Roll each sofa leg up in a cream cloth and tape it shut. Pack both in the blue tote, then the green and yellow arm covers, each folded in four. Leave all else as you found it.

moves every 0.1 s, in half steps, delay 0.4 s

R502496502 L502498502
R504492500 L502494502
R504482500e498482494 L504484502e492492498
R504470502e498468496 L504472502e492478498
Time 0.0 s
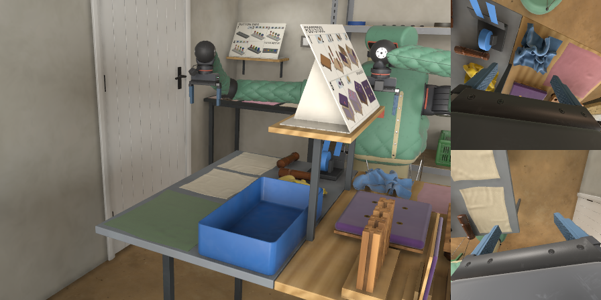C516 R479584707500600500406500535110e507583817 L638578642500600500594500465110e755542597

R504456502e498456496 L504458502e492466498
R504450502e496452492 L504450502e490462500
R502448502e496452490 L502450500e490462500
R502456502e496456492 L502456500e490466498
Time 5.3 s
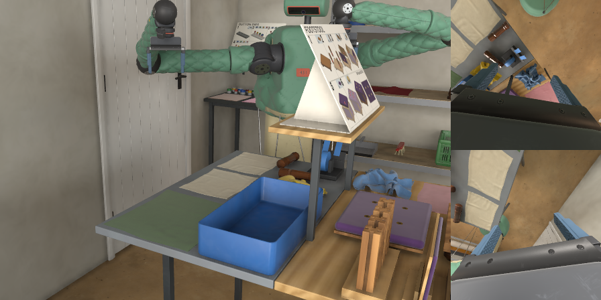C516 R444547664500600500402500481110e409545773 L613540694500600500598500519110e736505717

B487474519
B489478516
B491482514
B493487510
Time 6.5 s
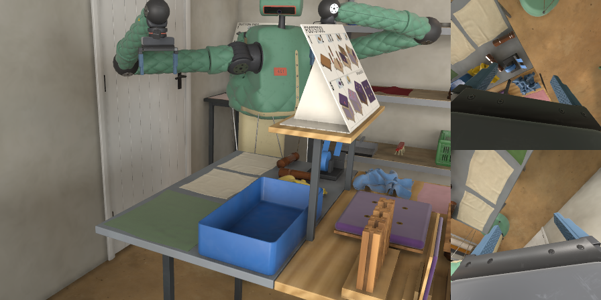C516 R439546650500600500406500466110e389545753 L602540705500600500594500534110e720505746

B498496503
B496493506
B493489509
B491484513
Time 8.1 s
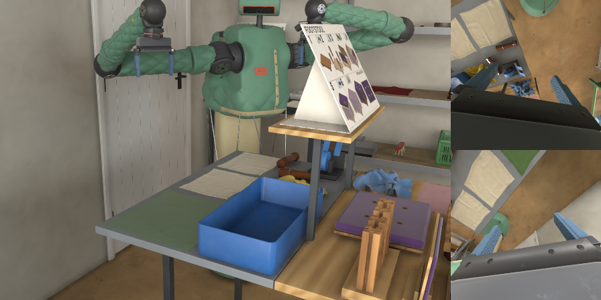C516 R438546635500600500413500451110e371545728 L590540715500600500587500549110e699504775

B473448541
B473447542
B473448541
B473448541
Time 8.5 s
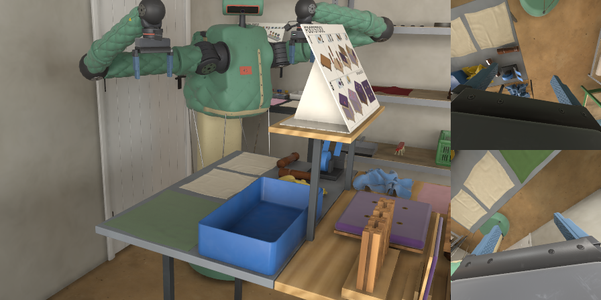C516 R439546624500600500419500442110e362545708 L580540721500600500581500558110e682504793

B473448541
B474451539
B475452538
B476453538
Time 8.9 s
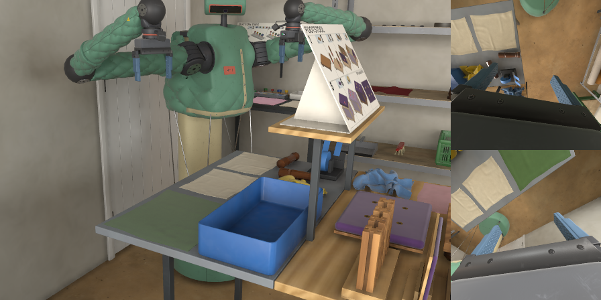C516 R440547612500600500427500432110e354545687 L569540726500600500573500568110e661504810

B477456535
B478458533
B479460532
B481464528
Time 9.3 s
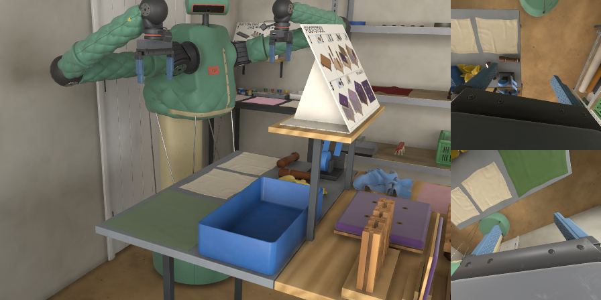C516 R444546602500600500436500424110e349545665 L558540730500600500564500576110e639505825

B482468525
B484470524
B486474521
B488478518
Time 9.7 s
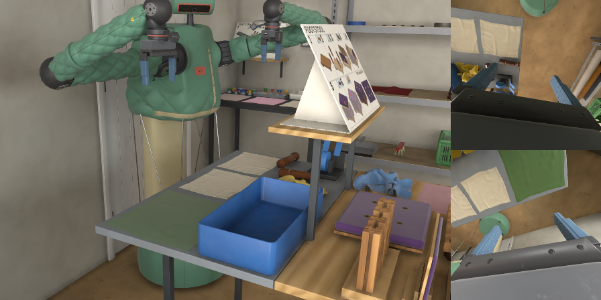C516 R448546593500600500444500417110e347545646 L548540732500600500556500583110e619505835

B491483514
B493486511
B495491507
B497496504
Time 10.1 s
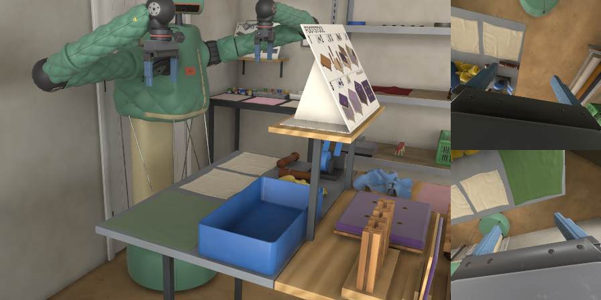C516 R451546587500600500450500414110e347545632 L541540733500600500550500586110e605505841

B499497501
B500495500
B500491500
B500486500
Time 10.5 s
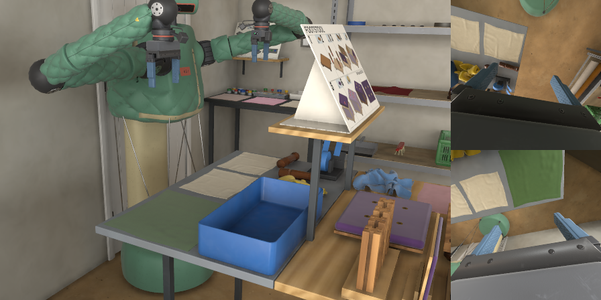C516 R453547584500600500453500412110e347545626 L538540733500600500547500588110e598505843

B500480500
B500475500
B500470500
B500467500
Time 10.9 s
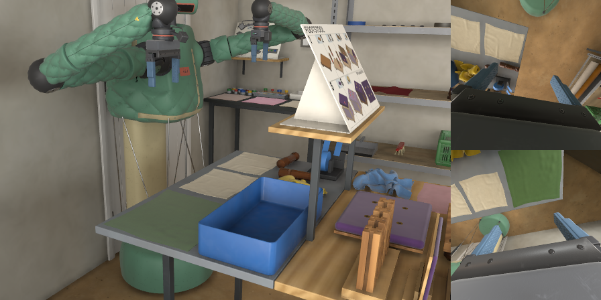C516 R453546583500600500453500412110e346545624 L537540732500600500547500588110e596504841

B500463500
B500459500
B500456500
B500454500
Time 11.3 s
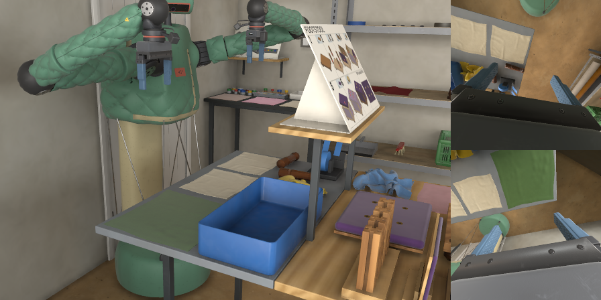C516 R447547572500600500453500412110e341546615 L531540722500600500547500588110e591504831

B500452500
B500452500
B500451500
B500451500
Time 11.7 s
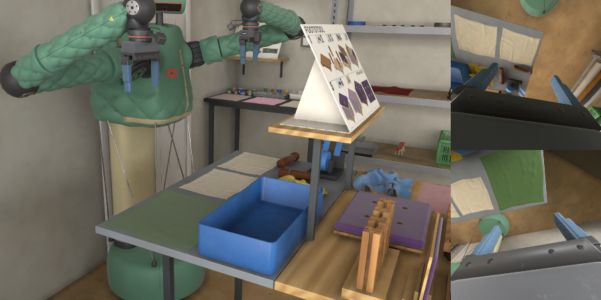C516 R439546558500600500453500412110e333545599 L523540707500600500547500588110e583504817

B500452500
B500452500
B500453500
B500456500
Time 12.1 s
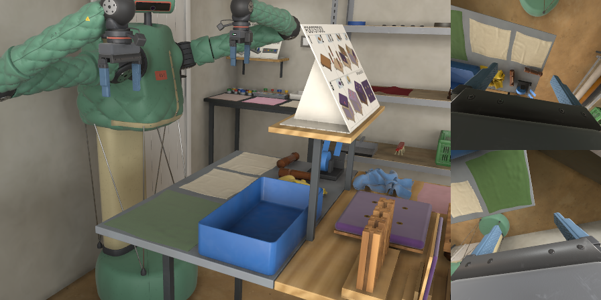C516 R429546539500600500453500412110e323545581 L513540689500600500547500588110e573504798

B500459500
B500461500
B500465500
B500468500
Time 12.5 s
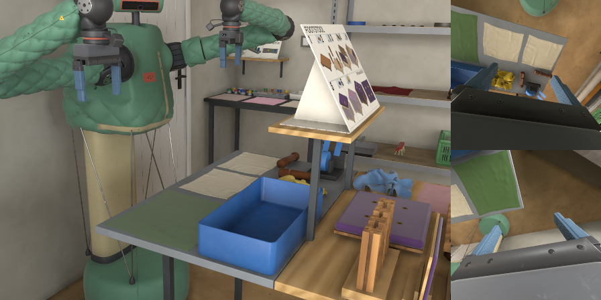C516 R420546520500600500453500412110e313545562 L504540670500600500547500588110e563504780

B500473500
B500478500
B500484500
B500489500
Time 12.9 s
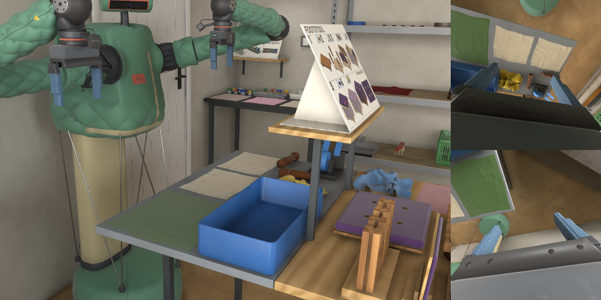C516 R412546506500600500453500412110e306545547 L496540656500600500547500588110e555505766

B500493500
hold
hold
hold
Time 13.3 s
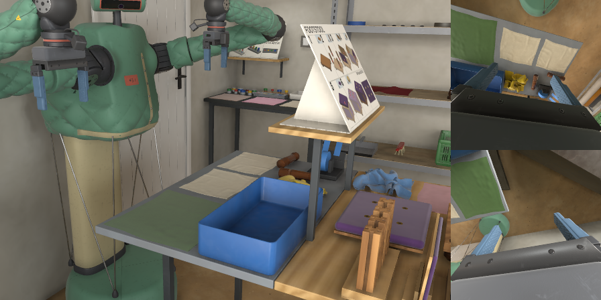C516 R407547497500600500453500412110e301545539 L491540647500600500547500588110e551505757

L516510504500500500497
L536522506502498502493
L548530509502498504500
L554532511500498504493
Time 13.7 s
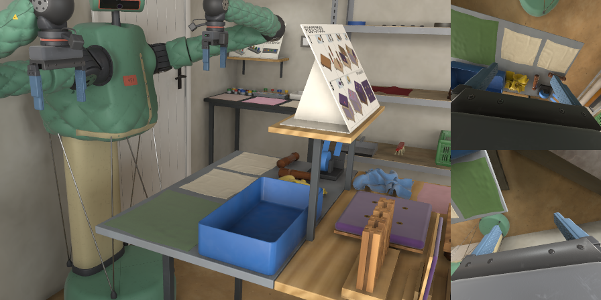C516 R406546496500600500453500412110e300545537 L490540645500600500547500588110e550505755

L560538511500498504500
L564542511502498504497
L568548509502498504500e508538520
L570550507502498504496
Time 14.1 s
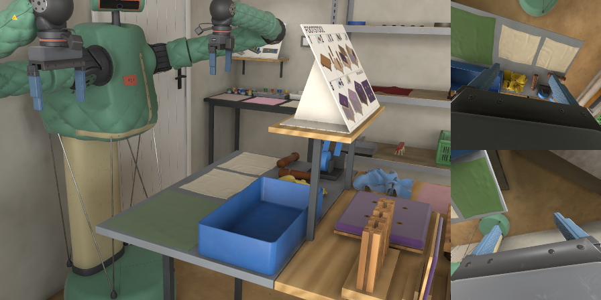C516 R406547495500600500453500412110e300545537 L497545646498600501546500589103e551509759

L574554507502498504500
L574558507502498504497
L576562507502498506500
L578566505502496506496
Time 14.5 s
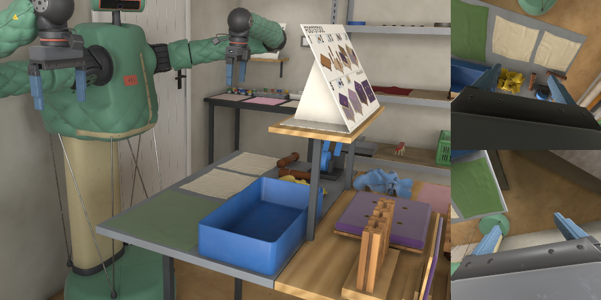C516 R407546496500600500453500412110e300545537 L511554648495600502545500589097e553517765

L576570503504496504500e504540498
L574568501502498504497e502532490
L572570499502498504500e502538486
Re506490496 L572572497502498504496
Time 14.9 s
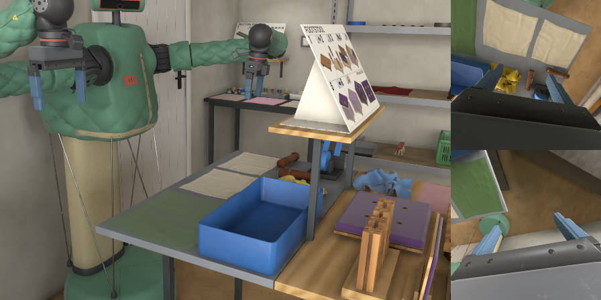C516 R406546495500600500453500412110e300545537 L528568649490599504544501590090e555527771

L568568497502498504500
L566570497502496504497
L558572495502496504500
L556566493502498504496
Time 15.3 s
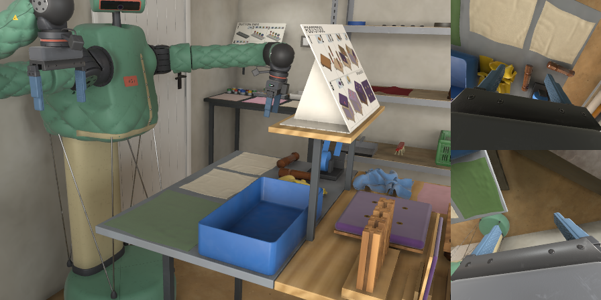C516 R406547495500600500453500412110e300546537 L544584648486599506541500591083e555535772

L554566493502498504500
L548560493500498504497
L542556493500498504500
L500498502500500500497
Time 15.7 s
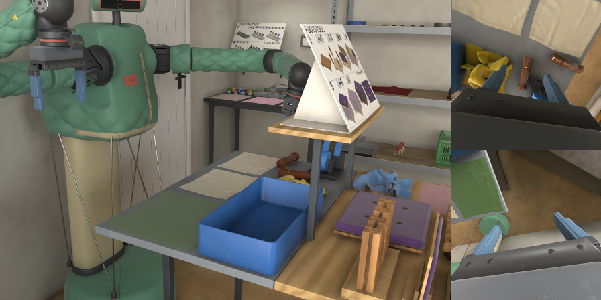C516 R406546496500600500453500412110e300545537 L559599647481598508539500592076e555543769

hold
hold
hold
hold
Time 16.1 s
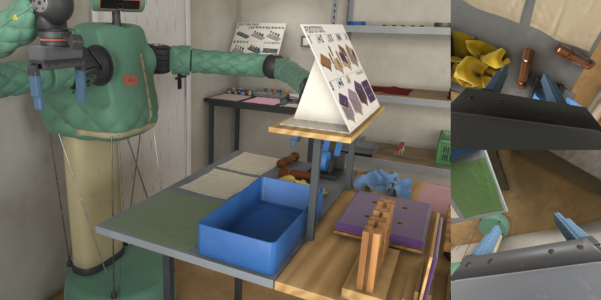C516 R406546496500600500453500412110e300545537 L566609646479597509538500592069e555548766

L494502506496500494500
L490508510494500486500
L488512512492500482500
L490516512490500480500
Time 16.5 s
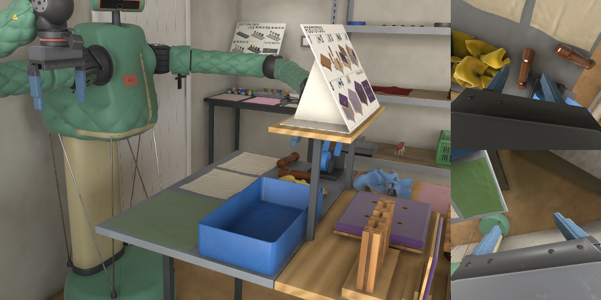C516 R406546496500600500453500412110e300545537 L566609646479597509538500592066e555548766

L494524508490500476500
R498496504 L500530504488500474500
L504536502488498474500
L508536502488498472500
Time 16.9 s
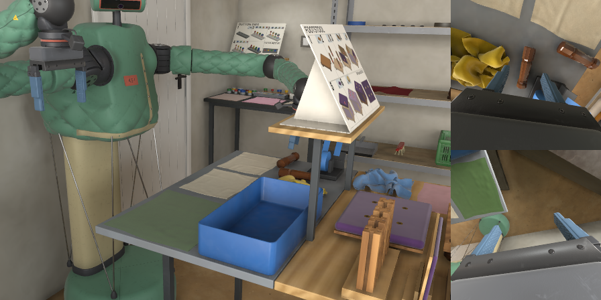C516 R407547495500600500453500412110e300545537 L565612647489599505539500592066e555548770

L510536500486500470500
L510534498486500472500
L510536498490498478500
L508536498494500484500
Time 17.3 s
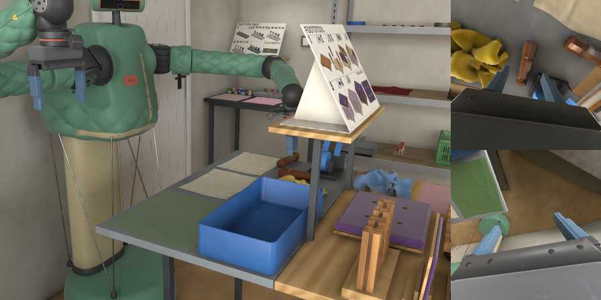C516 R406546495500600500453500412110e300545537 L565619647508600497538500593066e555550775

L508536500496500492500
L508536500
L510534500
L508530500
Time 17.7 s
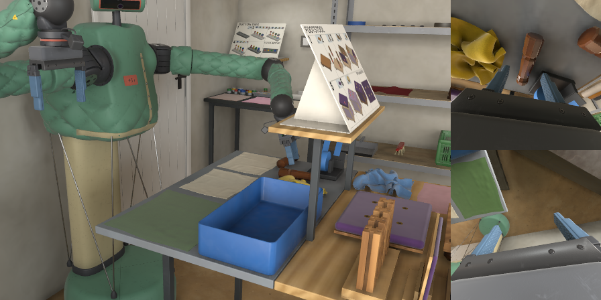C516 R406546495500600500453500412110e300545537 L568628647527596490537500593066e554553778

L506528500
L506524498
L506520498
L504518500
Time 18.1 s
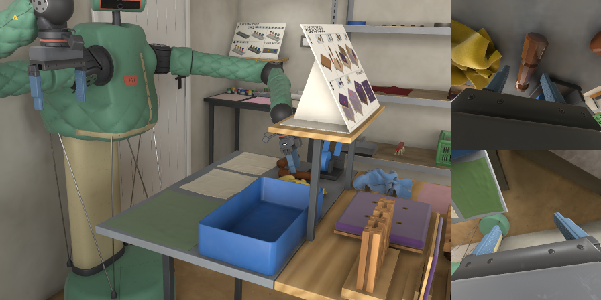C516 R406547495500600500453500412110e300545537 L570636646529595489537500593066e554557777

L502510502
hold
L500496502
hold
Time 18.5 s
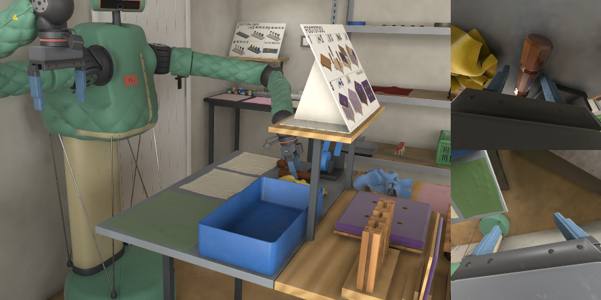C516 R406547495500600500453500412110e300545537 L571642645529595489537500593066e554560776

hold
hold
L500496504
L498494504
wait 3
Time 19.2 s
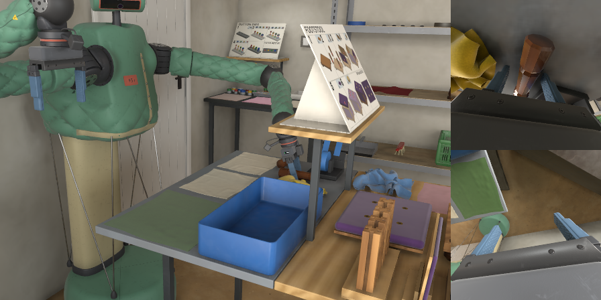C516 R406547495500600500453500412110e300545537 L571643645529595488537500593066e554561775

L500498502500500500493
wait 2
L498496504500500500493
hold
L500496502500500500493
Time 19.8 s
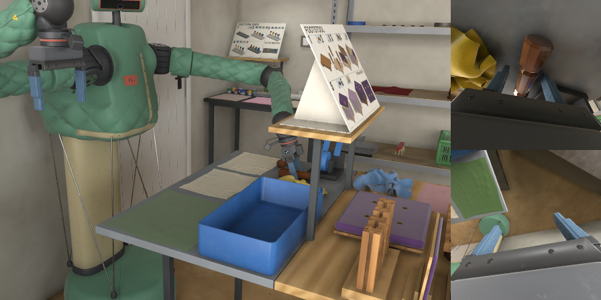C516 R406547495500600500453500412110e300545537 L571642645529595488537500593066e554561776

hold
L500498502500500500493
hold
L500498502498500500493
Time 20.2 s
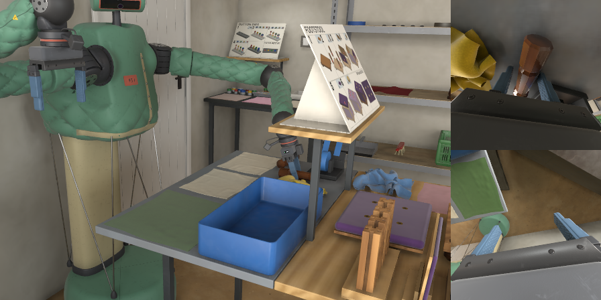C516 R406547495500600500453500412110e300545537 L571642646529595489537500593052e554561776

hold
hold
hold
hold
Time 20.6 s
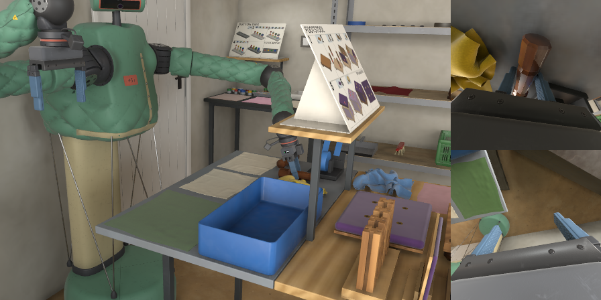C516 R406547495500600500453500412110e300545537 L571642645528595489537500593040e554561775

L496486504
L492474506500502498500e502486494
L482460510e502480498
L472454514500502500500e502482504
L460452519e502482508
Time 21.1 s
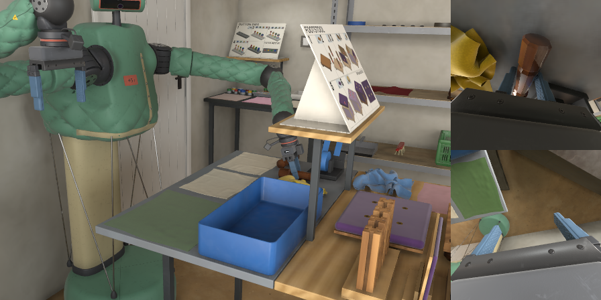C516 R406547495500600500453500412110e300545537 L571642646528595488537501593040e554561776

L448452521500504500500
L434458521
L424464521500502502500
L414470519500504502500
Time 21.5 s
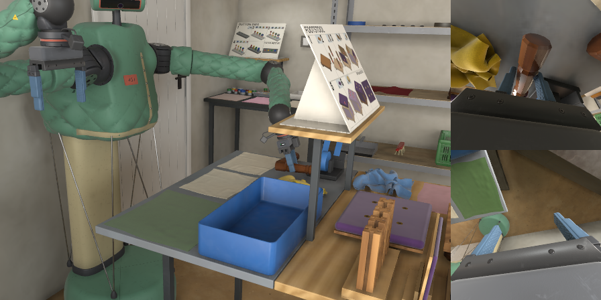C516 R406547495500600500453500412110e300545537 L567634647529595488538500592040e554557778

L406476515502504500500
L398482507502504500500
L398486497500504502500
L396492489500506502500
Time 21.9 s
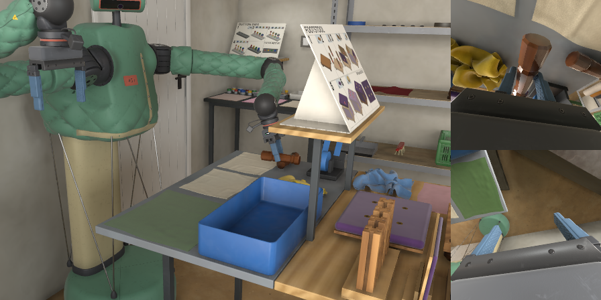C516 R406546495500600500453500412110e300545537 L552626652528595487541501591040e554553782

L398498483e505506436
L400504475500504500500
L408510465500504500500
L418520461500504500500
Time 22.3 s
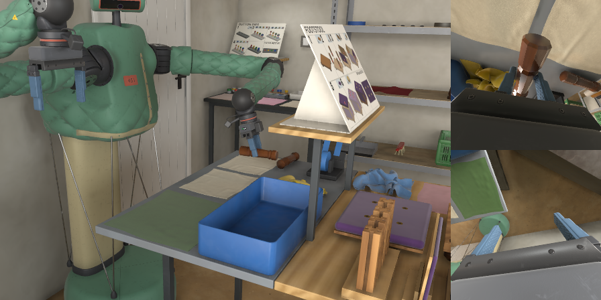C516 R406547495500600500453500412110e300545537 L530622652528595486544500590040e554553779

L429528457500504500500
L445536459500504500500
L456544465498504500500
L470548476498504500500
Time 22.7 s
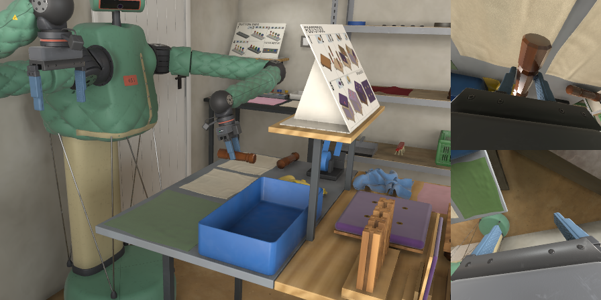C516 R406547495500600500453500412110e300545537 L509624645527595486546500589040e555555765

L482544486
L490538492
L494526498
L496514500500502500500
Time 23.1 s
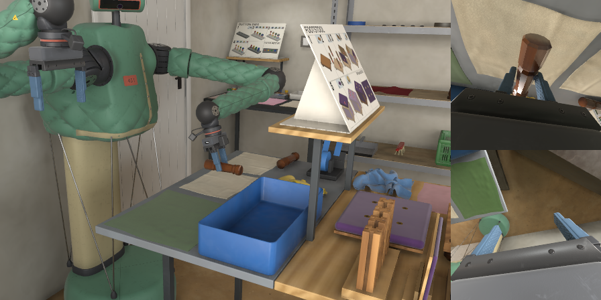C516 R407547495500600500453500412110e300545537 L498634636527595485549500587040e553562749

hold
L500496502
hold
L500496504500500500530
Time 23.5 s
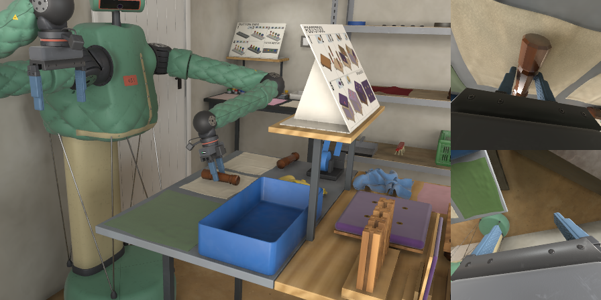C516 R406546495500600500453500412110e300545537 L496642634527595485550500587040e552567745

hold
hold
hold
hold
L498486502
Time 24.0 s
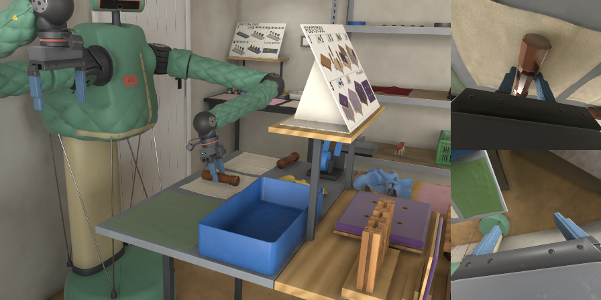C516 R406547495500600500453500412110e300545537 L496642634527595485550500586043e552567745

L496476504
L496468506
L496468510
L498466510
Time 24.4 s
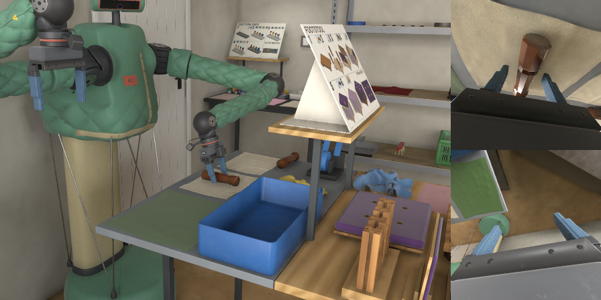C516 R406547495500600500453500412110e300545537 L496641634527595485550500586070e552567745

L498466512
L500464514498496504500
L500466516496492510500
L502466518496486518500
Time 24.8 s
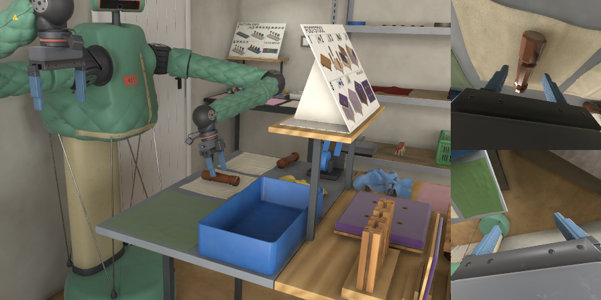C516 R406547495500600500453500412110e300545537 L496635635527595485550500586070e552564746

L500468520494482524500
L502470524494482526500
L504470526494480526505
L508470526492480526500
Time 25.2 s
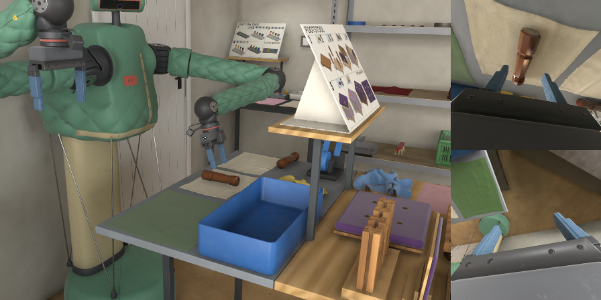C516 R406547495500600500453500412110e300545537 L496628638523596484547504588070e553561750

L510474528492480528508
L512478530492480528500
L514480532494478528504
L514484534494478528500
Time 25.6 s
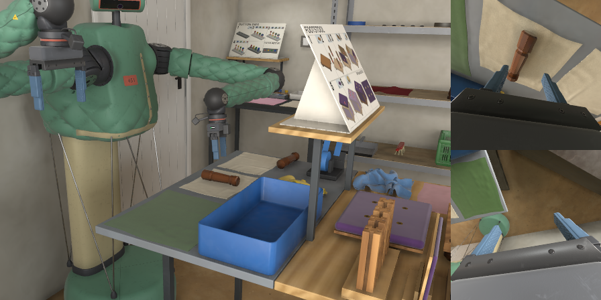C516 R406546495500600500453500412110e300545537 L497622643506598481531516594071e554563762

L516486532492478528504
L518488534492478530500
L518492534492480530505
L518494534492480530500
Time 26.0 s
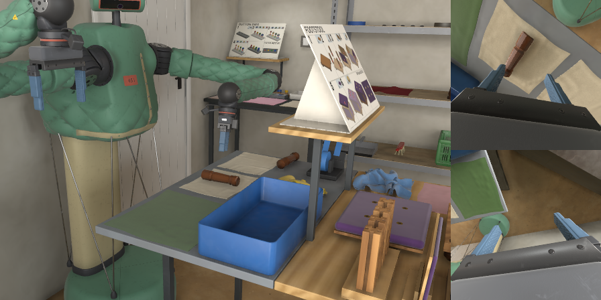C516 R406546495500600500453500412110e300545537 L499617649489596476511526596082e553566778

L518496534492478528503
L520496532492478528500
L520498532492478530504e475512562
L520500532492478530500
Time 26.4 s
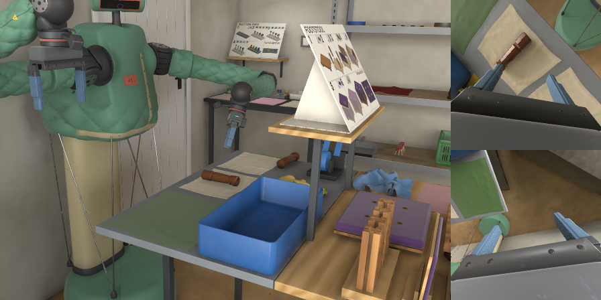C516 R406546495500600500453500412110e300545537 L503616656473590467490532594091e549571795

L520502532492480528504
L520504530492480528500
L520504530494478528504
L520504530494480526500
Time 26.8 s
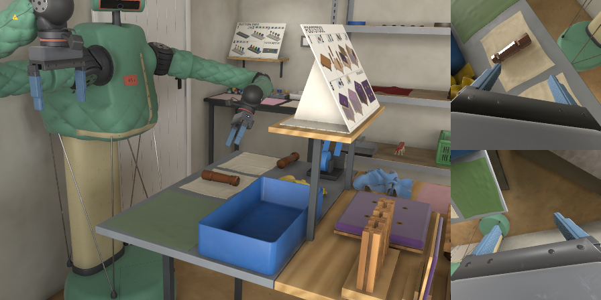C516 R406546495500600500453500412110e300545537 L508615663461581456467532589098e543574811

L520506528492482526504
L520508528492480526500
L520508526492480526500
L518508526494482526500
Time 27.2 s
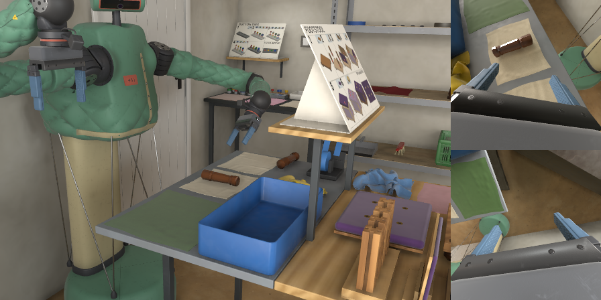C516 R406546495500600500453500412110e300545537 L512616669453569445447528580106e536577824

L518508526494482524500
L518508522494482522500
L518510522494482522500
L516508522494484522500
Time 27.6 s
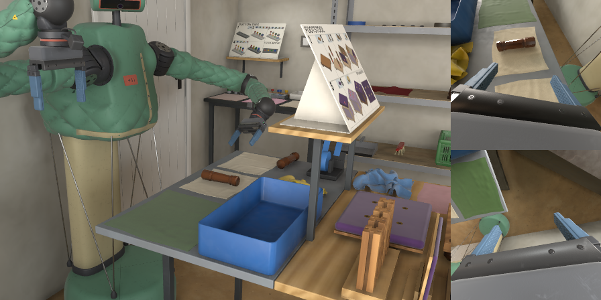C516 R406546495500600500453500412110e300545537 L516619674450556434431520570110e530579835

L516510522494484522500
L516510520494486520500
L514508518494488518500
L508504512496492510500
